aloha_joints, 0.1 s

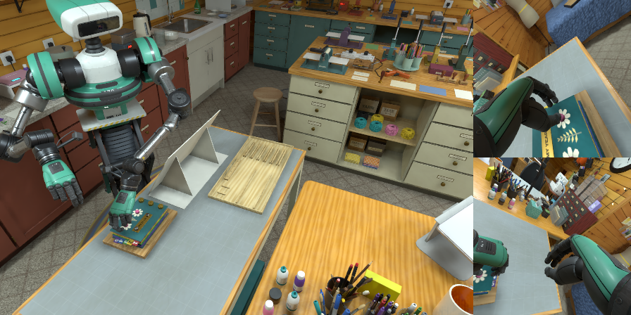R joints 28 41 -16 114 34 -72 19, 551 -234 278, 25 3 -97, 95 17 25, 4, tips 15 37 124, 23 56 126, 6 56 126, -10 40 66, -21 39 60. L joints 70 7 -93 65 56 -36 25, 543 -131 92, 6 -7 -100, -69 72 -9, 19, tips 15 -29 124, 24 -63 125, 6 -63 125, -10 -40 66, -22 -39 59. Torso joints 350. Base. Camera 1383 -160 977, -67 41 -61, 52 86 1
[1.222, 0.130, -1.631, 1.140, 0.971, -0.620, 0.439, 0.20, 0.015, -0.029, 0.124, 0.024, -0.063, 0.125, 0.006, -0.063, 0.125, -0.010, -0.040, 0.066, -0.022, -0.039, 0.059, 0.495, 0.715, -0.286, 1.982, 0.600, -1.261, 0.337, 0.04, 0.015, 0.037, 0.124, 0.023, 0.056, 0.126, 0.006, 0.056, 0.126, -0.010, 0.040, 0.066, -0.021, 0.039, 0.060, 0.350, 0.000, 0.000, 0.000]

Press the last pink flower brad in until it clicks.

[1.203, 0.117, -1.633, 1.107, 0.968, -0.589, 0.427, 0.20, 0.015, -0.029, 0.124, 0.024, -0.064, 0.125, 0.006, -0.064, 0.125, -0.010, -0.040, 0.066, -0.021, -0.039, 0.060, 0.497, 0.714, -0.286, 1.976, 0.602, -1.259, 0.334, 0.04, 0.015, 0.037, 0.125, 0.023, 0.055, 0.125, 0.006, 0.055, 0.126, -0.010, 0.041, 0.066, -0.021, 0.039, 0.060, 0.350, 0.000, 0.000, 0.000]
